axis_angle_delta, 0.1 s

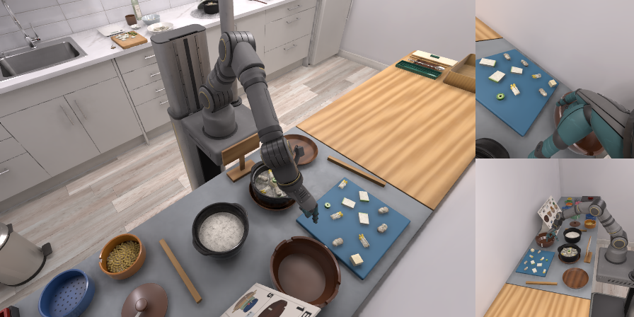R 552 -55 123, -17 19 -97, 99 0 -17, 61, tips 13 -11 103, 13 89 104, 5 37 62. Base. Camera 748 -408 727, -56 40 -72, 62 79 -5

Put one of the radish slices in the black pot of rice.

position: 4.1 9.7 -1.0; rotation: -0.63 -0.26 0.74 26.5; gripper: 6.1; thumb: 0.0 0.0 0.0; index: 0.1 0.0 0.0; middle: 0.0 0.0 0.0
base: 0.0 0.0 0.0
